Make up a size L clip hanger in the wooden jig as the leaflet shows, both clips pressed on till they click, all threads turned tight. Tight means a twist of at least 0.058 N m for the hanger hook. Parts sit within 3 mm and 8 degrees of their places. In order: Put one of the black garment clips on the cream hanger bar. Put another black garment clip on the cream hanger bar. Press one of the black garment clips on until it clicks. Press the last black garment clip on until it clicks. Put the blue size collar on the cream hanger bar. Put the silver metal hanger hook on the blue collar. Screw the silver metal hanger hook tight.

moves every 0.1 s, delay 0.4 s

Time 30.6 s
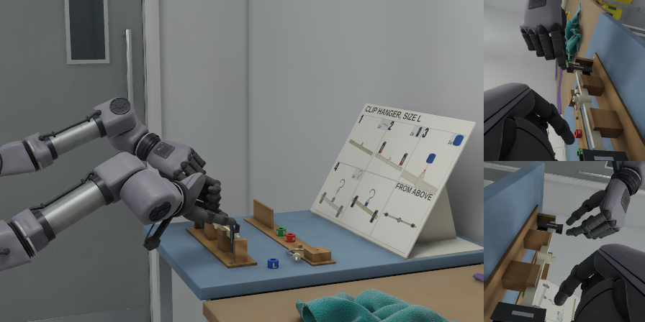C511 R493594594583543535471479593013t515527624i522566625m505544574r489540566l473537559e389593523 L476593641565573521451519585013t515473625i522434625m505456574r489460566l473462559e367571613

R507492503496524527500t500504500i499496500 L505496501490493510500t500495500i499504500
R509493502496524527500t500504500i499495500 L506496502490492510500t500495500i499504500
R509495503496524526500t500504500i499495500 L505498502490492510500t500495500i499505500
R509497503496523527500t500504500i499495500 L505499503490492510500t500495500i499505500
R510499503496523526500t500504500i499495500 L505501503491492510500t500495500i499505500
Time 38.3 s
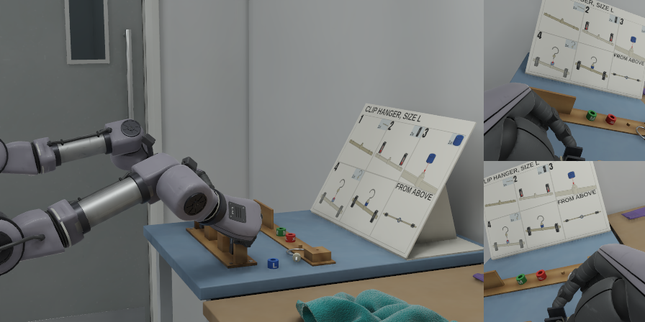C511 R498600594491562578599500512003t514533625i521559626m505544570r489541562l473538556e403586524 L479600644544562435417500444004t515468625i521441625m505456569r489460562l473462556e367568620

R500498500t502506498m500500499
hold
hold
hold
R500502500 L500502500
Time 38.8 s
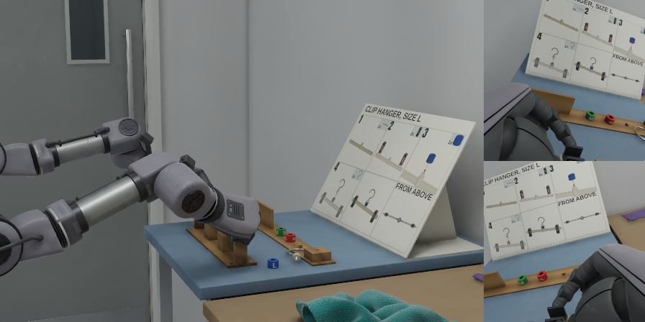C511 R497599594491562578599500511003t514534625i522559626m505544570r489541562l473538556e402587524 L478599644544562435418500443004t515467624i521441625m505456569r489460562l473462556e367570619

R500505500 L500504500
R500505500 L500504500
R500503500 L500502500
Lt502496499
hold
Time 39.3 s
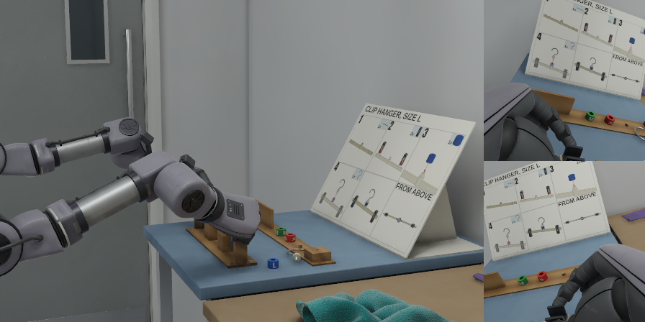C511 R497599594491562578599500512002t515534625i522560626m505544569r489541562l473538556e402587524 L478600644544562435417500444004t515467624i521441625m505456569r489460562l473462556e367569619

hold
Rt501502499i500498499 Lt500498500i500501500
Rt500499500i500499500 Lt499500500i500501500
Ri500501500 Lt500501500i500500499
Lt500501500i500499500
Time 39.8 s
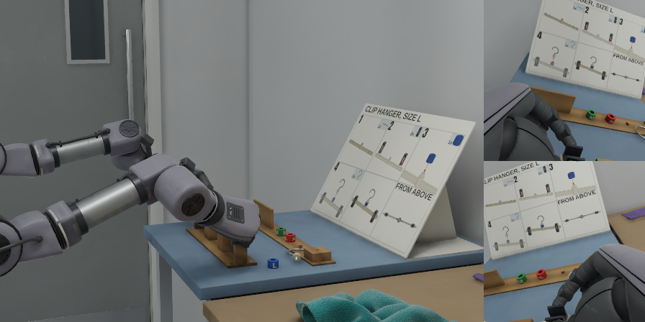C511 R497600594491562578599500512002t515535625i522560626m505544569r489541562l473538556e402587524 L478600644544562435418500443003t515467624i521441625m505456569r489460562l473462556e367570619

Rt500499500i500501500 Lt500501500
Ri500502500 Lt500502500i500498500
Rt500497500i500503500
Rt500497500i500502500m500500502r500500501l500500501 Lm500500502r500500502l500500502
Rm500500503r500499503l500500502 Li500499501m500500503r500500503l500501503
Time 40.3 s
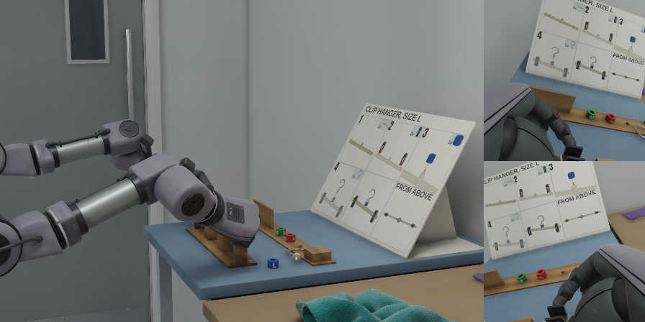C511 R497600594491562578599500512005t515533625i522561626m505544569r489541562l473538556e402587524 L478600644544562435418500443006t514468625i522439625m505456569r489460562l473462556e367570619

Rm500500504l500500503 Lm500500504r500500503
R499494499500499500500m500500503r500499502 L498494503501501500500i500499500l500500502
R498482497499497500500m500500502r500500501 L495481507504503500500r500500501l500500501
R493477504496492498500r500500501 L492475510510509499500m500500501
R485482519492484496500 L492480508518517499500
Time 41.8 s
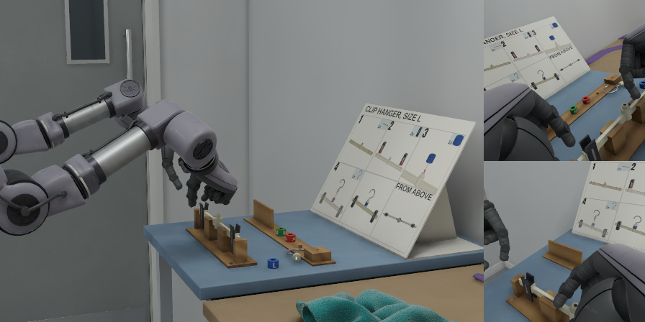C511 R478590615463583543575500566009t514530625i522564626m505543574r489540566l473538559e408575543 L468589651516594470403520510009t514470625i522437625m505456574r489460566l473462559e370562626

L499500500502503500500
hold
hold
hold
hold
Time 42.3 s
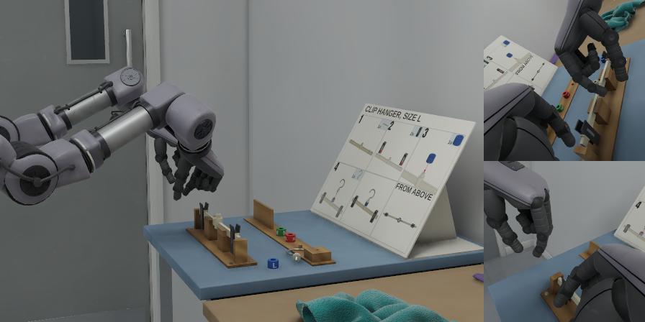C511 R470589624459588523557505582009t514530625i522564626m505543574r489540566l473538559e409565554 L464587653513599496411513543009t514470625i522437625m505456574r489460566l473462559e373559624

hold
R501500500
hold
hold
hold
B502501497
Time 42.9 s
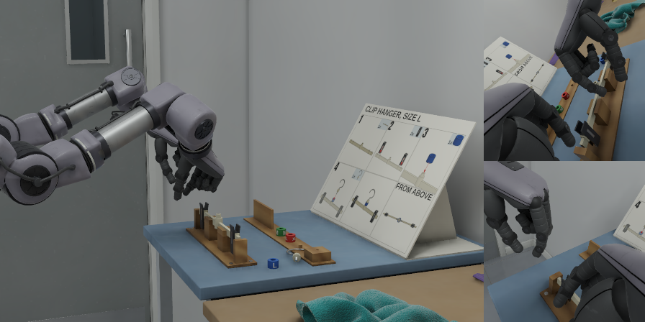C511 R470589624459588523558505581009t514530625i522564626m505543574r489540566l473538559e409565554 L464587653513599496411513544009t514470625i522437625m505456574r489460566l473462559e373559625

B508504487
R501500501 B516509472
B524513456
B531516444
B537519434
B540521428
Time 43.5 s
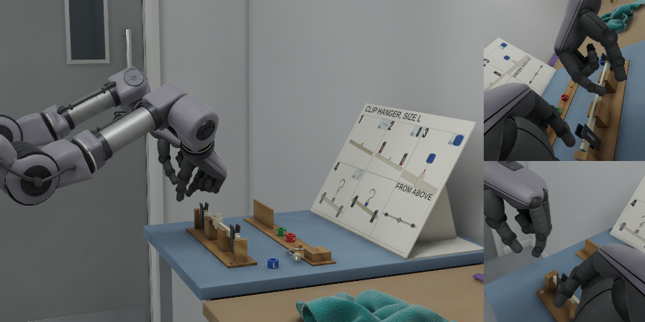C511 R474590621460588525561505579009t514530625i522564626m505543574r489540566l473538559e411565554 L469587650513599495413513547009t514470625i522437625m505456574r489460566l473462559e377559626

B542521425
R500500500 B541520426
B540520429
B536518436
B529516446
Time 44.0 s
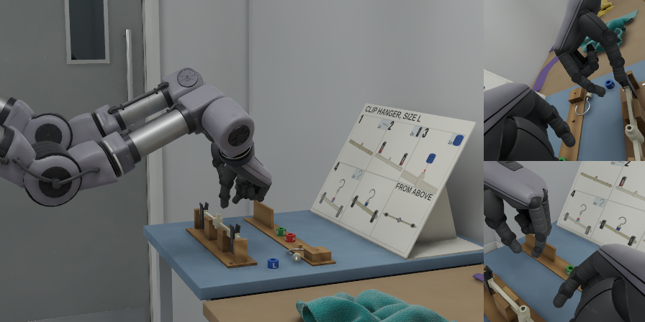C511 R501589602467588534578505563009t514530625i522564626m505543574r489540566l473538559e423564550 L503587631511599493426513566009t514470625i522437625m505456574r489460566l473462559e407559628

B522512458
B514508474
B506503489
hold
L498501500
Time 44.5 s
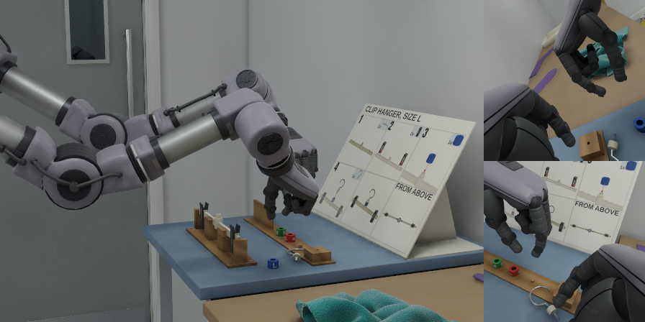C511 R519589579475588540589505545009t514530625i522564626m505543574r489540566l473538559e431565545 L527586607510599491441513580009t514470625i522437625m505456574r489460566l473462559e431559625

hold
hold
hold
hold
hold
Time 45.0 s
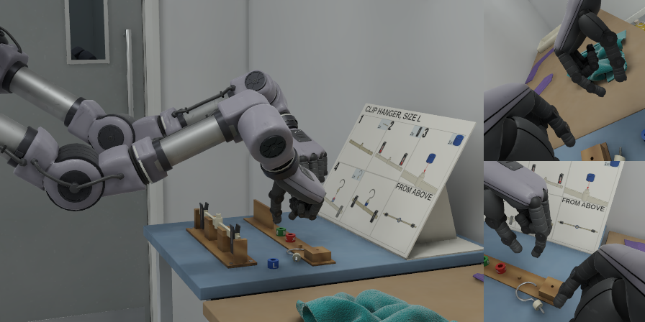C511 R521589575476588540590505543009t514530625i522564626m505543574r489540566l473538559e433564544 L529587603509599490444513582009t514470625i522437625m505456574r489460566l473462559e436559623

L499507503505510496500t500503500i500497500
L498514506510519493500
L496518508513525491500i500497500
L496518507512525491500
L496521507511526491500t501501500
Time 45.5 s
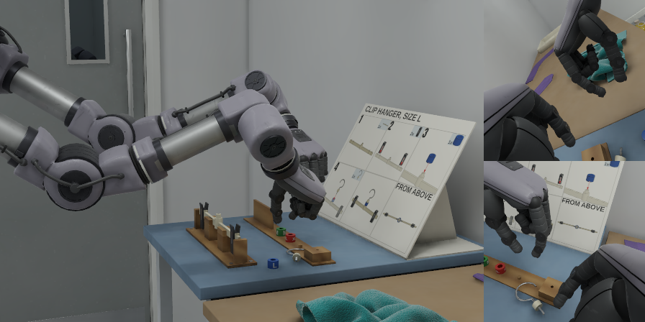C511 R521589575476588540590505543009t514530625i522564626m505543574r489540566l473538559e433564544 L530587603510599490445513582009t514470625i522437625m505456574r489460566l473462559e436559623

L496523506510526491500
L496522505508521492500
L497520503505515495500
L498514502503508497500
hold
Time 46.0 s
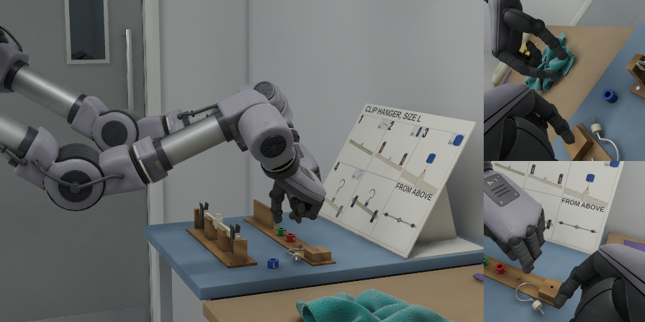C511 R521589575476588540590505543009t514530625i522564626m505543574r489540566l473538559e433564544 L528598607527596504493498600014t515473625i522433625m505456574r489460566l473462559e438557625

L501500500500500500500
hold
L500500500
hold
hold
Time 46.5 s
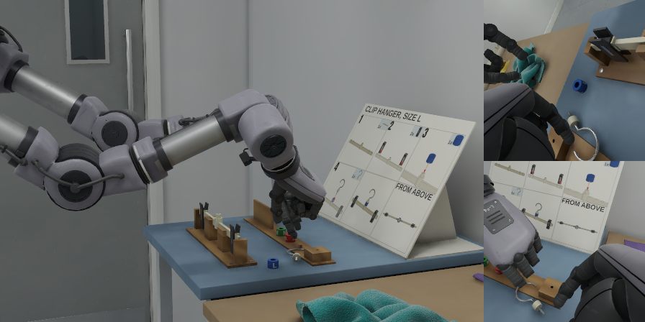C511 R521589575476588540590505543009t514530625i522564626m505543574r489540566l473538559e433564544 L528604608532595505506493600014t515474625i522433625m505456574r489460566l473462559e438557625

hold
hold
L500503501500499500500
L500506501500498500500
L500511501500498500500
L500514501
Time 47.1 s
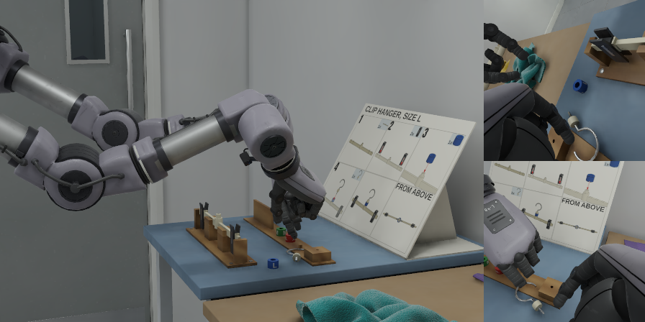C511 R521589575476588540590505543009t514530625i522564626m505543574r489540566l473538559e433564544 L528604608532595505506493600014t515474625i522433625m505456574r489460566l473462559e438557625

L500514501500499500500
L500510500
L500506500
L499504500
L493504501
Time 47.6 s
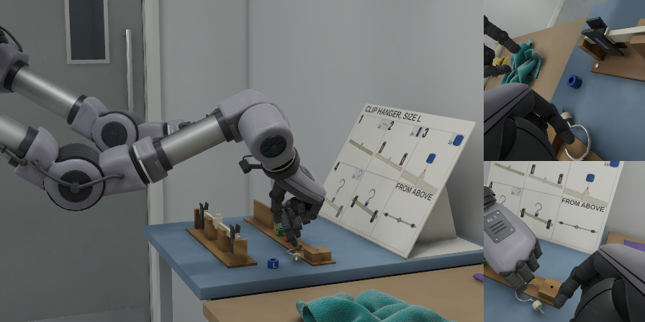C511 R521589575476588540590505543009t514530625i522564626m505543574r489540566l473538559e433564544 L528609609532595505504493600014t515474625i522433625m505456574r489460566l473462559e437558625

L487504501
L484503501
L484501501
L484500502
L484500501
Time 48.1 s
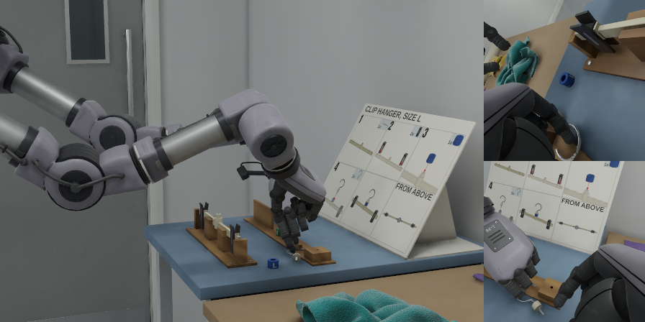C511 R521589575476588540590505543009t514530625i522564626m505543574r489540566l473538559e433564544 L526612609532595505503493600014t515474625i522433625m505456574r489460566l473462559e436560625

L484501501
L484501501
L484501502
L484501502
L483501502
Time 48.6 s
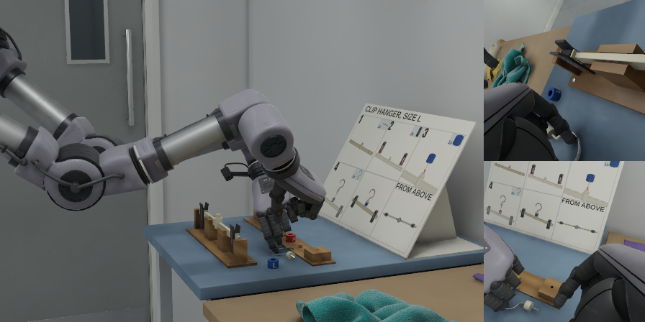C511 R521589575476588540590505543009t514530625i522564626m505543574r489540566l473538559e433564544 L518612610532595505503493600014t515474625i522433625m505456574r489460566l473462559e428570624

L485500501
L491498500
L498495500
L503490500
L507487498499500500500
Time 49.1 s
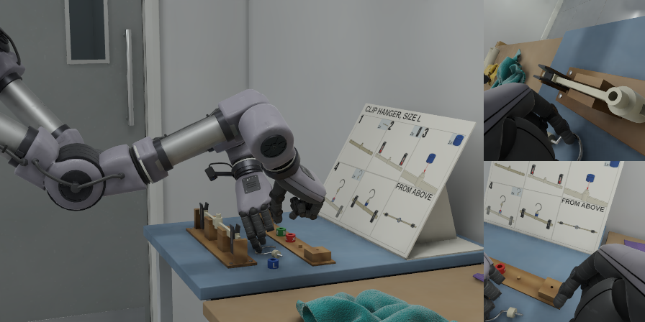C511 R521589575476588540590505543009t514530625i522564626m505543574r489540566l473538559e433564544 L508612611532595505503493600014t515474625i522434625m505456574r489460566l473462559e420579623

L514490493494500501500
L520494487489500502500
L524496484487500502500
L523497485487500502500
L515498490491500501500
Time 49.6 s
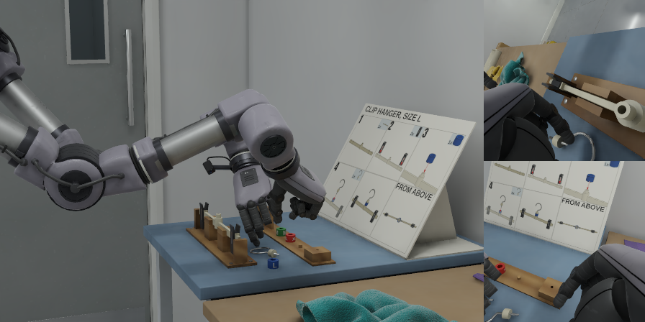C511 R521589575476588540590505543009t514530625i522564626m505543574r489540566l473538559e433564544 L510608609531595502503497600014t515474625i522434625m505456574r489460566l473462559e422576624

hold
L500501500499500500500
hold
hold
R492516509498499500500t500499500i500501500
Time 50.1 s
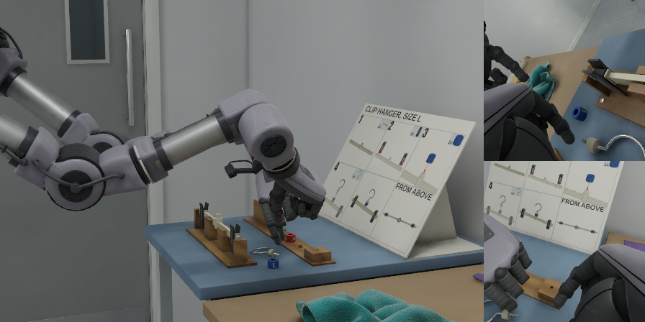C511 R521589575476588540590505543009t514530625i522564626m505543574r489540566l473538559e433564544 L519606603528595486503514599014t515474625i522433625m505456574r489460566l473462559e430568627

R484532516496499499500t500495500i500504500
R482540518496499499500t501494500i501505500
R487535513497499499500
R495521505
L501499499
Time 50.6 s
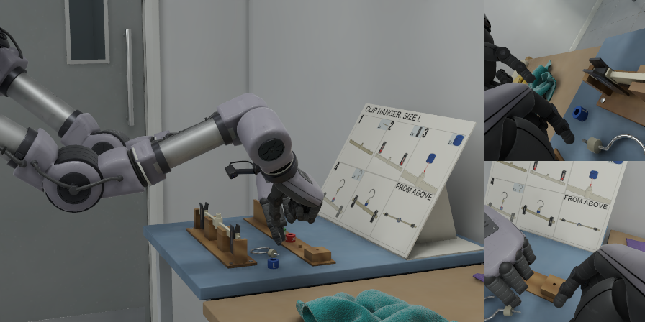C511 R518595578476589538590506543011t514528625i522565626m505543574r489540566l473538559e430567547 L519606603528595486503514599014t515474625i522433625m505456574r489460566l473462559e430568627

hold
hold
hold
hold
hold
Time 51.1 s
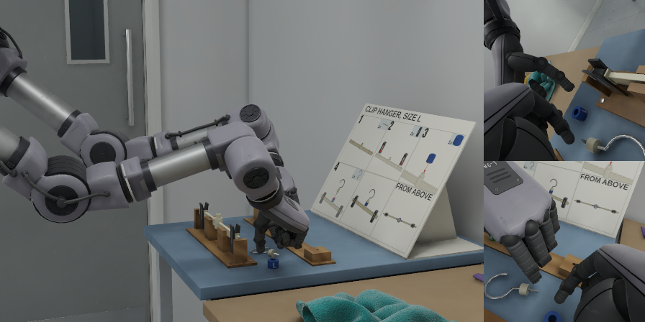C511 R515605581476591535590506544018t515524625i522569626m505543574r489540566l473538559e425571550 L519606603528595486503514599014t515474625i522433625m505456574r489460566l473462559e430568627

R499499500
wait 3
R501496501500495500500 L500486500
R502493501499491500500 L500471500
R503494500499489500500 L502459499
R502498500500489500500 L501457499
R501504500501492500500 L500463500
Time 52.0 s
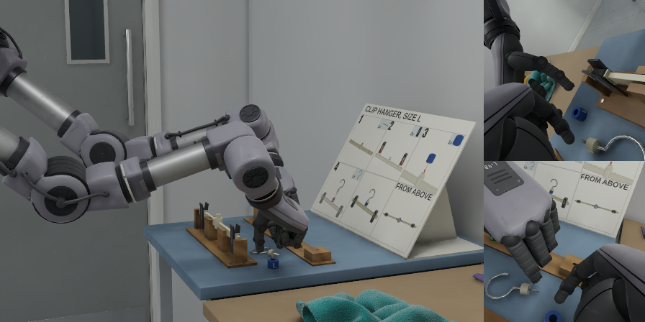C511 R515605581476590535589506544018t515524625i522569626m505543574r489540566l473538559e426570550 L519606603528595486503514599014t515474625i522433625m505456574r489460566l473462559e430568627

R500507500 L499472500
R500505500500499500500 L500485500
hold
hold
hold
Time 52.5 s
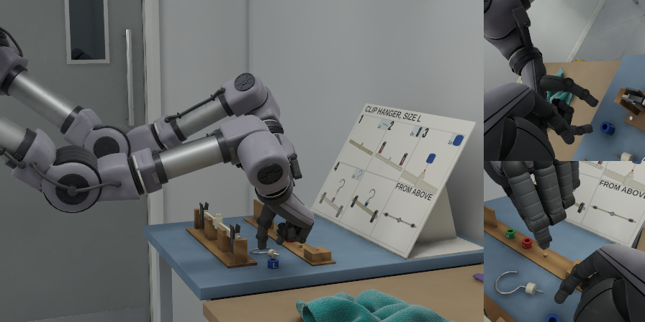C511 R515604581470591530581507558018t515524625i522569626m505543574r489540566l473538559e431566547 L519588603529595486503514599014t515474625i522433625m505456574r489460566l473462559e433565627

hold
hold
L499500501
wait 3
R502504502
R504509504
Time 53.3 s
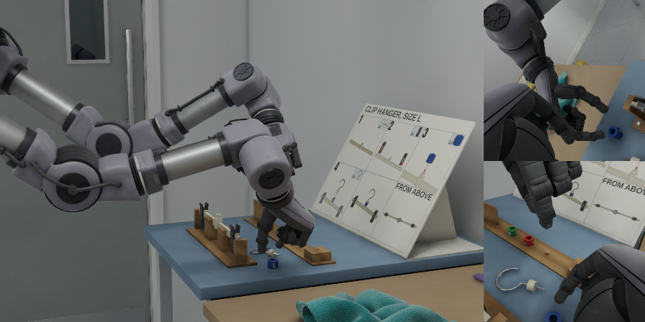C511 R515605581470591530580507559018t515524625i522569626m505543574r489540566l473538559e431566547 L519584603528595486503514599014t515474625i522433625m505456574r489460566l473462559e434564627

R504513505
R502515503500500499500
R499513502
R498511501
R499506501
R500503500
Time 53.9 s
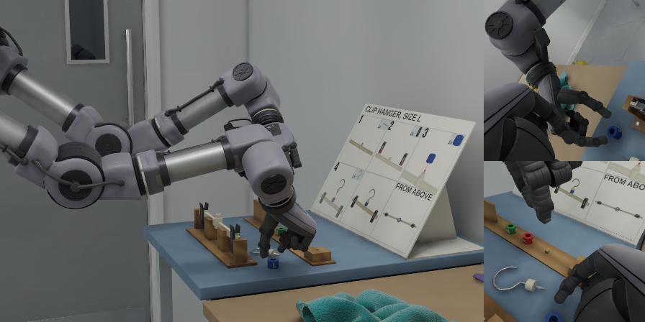C511 R516609583470591530580507559018t515524625i522569626m505543574r489540566l473538559e432564547 L519584603528595486503514599014t515474625i522433625m505456574r489460566l473462559e434564627

R500501500
R500501500
hold
hold
Rt500503500i500498500
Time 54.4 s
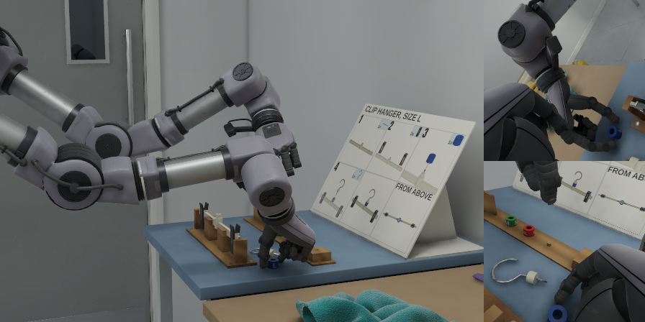C511 R516613583471591530580506559018t515524625i522569626m505543574r489540566l473538559e432565547 L519584603528595486503514599014t515474625i522433625m505456574r489460566l473462559e434564627

Rt500506500i500494500
hold
Rt500505500i500494500
Rt500505500i500494500
Ri499494500
Rt500503499i500496499
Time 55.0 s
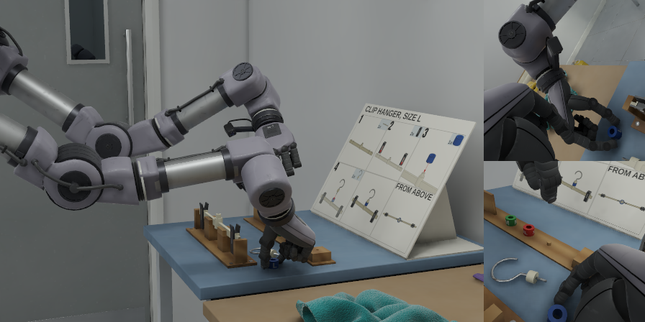C511 R516613583471591530580506559010t515528625i522564626m505543574r489540566l473538559e432565547 L519584603528595486503514599014t515474625i522433625m505456574r489460566l473462559e434564627

Rt500507498i499493497m500500498r500500498l500500498
R500498500m500500497r500500497 L500502501499501499500
R502482498t501510497i499491497m500500497r500500497l500500498 L498513509497506495500
R504466495m500500497r500500497l500500498 L496525518495510491500
R507464490t502509498m500500497r500500497l500500498 L496529522494512489500
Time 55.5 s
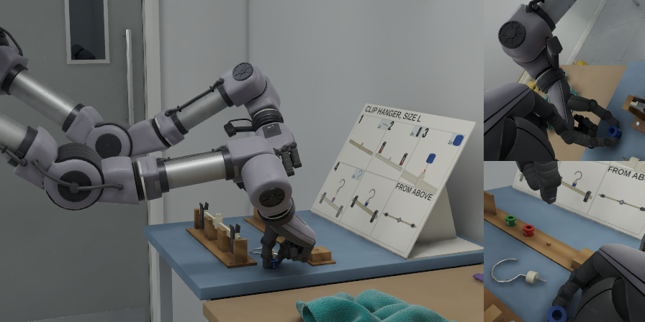C511 R516613583471591530580506559007t515530625i522560626m505543573r489540565l473538558e432565547 L519584603528595486503514599014t515474625i522433625m505456574r489460566l473462559e434564627

R509471486t502507499i499492498m500500497r500500497l500500498 L497526519495511490500
R506485490500499501500t503506499m500500497r500501498l500500498 L498515510497506494500
R503494496t503506499i500494498l500501499 L499506503
Rm500501500r500501500
Rm500500501 L500499500500500500500
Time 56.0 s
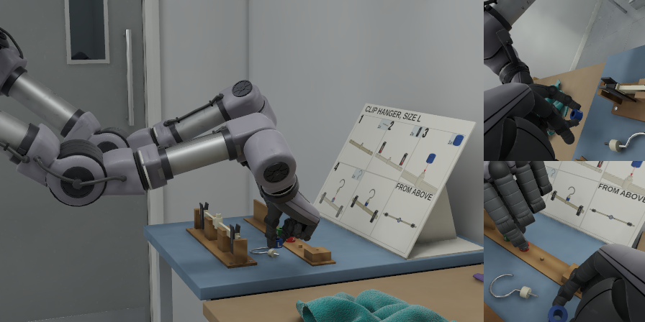C511 R518601580471591530580506559006t514531624i522560626m505544569r489540561l473538555e433563547 L518593609538589475519519596014t515474625i522433625m505456574r489460566l473462559e431568634

Rr500500501
hold
hold
hold
hold
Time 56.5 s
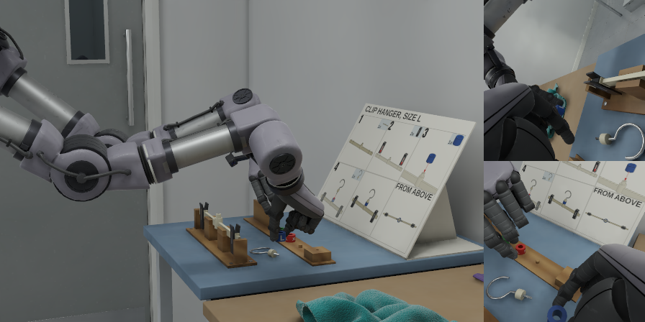C511 R519598579470591530580507560006t515531625i522560626m505544567r488541560l473539554e435561545 L518596611540587472523520595014t515474625i522433625m505456574r489460566l473462559e429570638

B499503496
B496513484
B492527467
L499500502 B488541450
B486551438
B485556431
R500500500 B485556432
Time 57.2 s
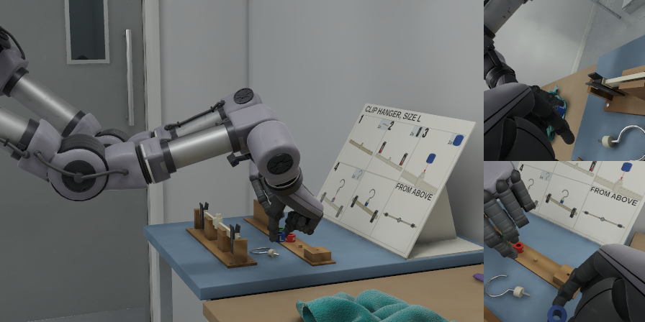C511 R518598576472591531583507556006t515531625i522560626m505544567r488541560l473539554e432561546 L518596608538587470528520594014t515474625i522433625m505456574r489460566l473462559e430570639

B486550439
B488541449
B492529464
B496514482
hold
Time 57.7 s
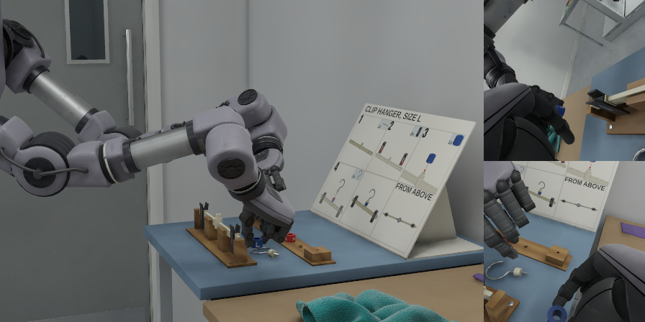C511 R507598567479591537593506537006t515531625i522560626m505544567r488541560l473539554e419561555 L514596599531587463547520586014t515474625i522433625m505456574r489460566l473462559e435570646

hold
hold
hold
hold
hold
